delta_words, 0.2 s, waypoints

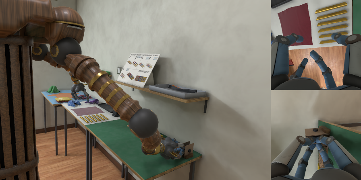R 327 569 1107, 81 26 53, -54 68 50, 3, tips 0 -12 178, 11 -1 178, -1 11 178, -12 1 177. L -517 431 1757, 12 94 32, 94 0 -34, 123, tips 0 83 179, 70 0 179, 0 -60 179, 13 0 156. Base. Camera 627, 1 17 98, 100 -5 0

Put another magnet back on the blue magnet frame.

R up 30 tipaway 0 close 3t500510493i484501490m501484490r514498492 L right 0 cw 1 open 1t500500500i500500500m500500500r499500501 B500500500
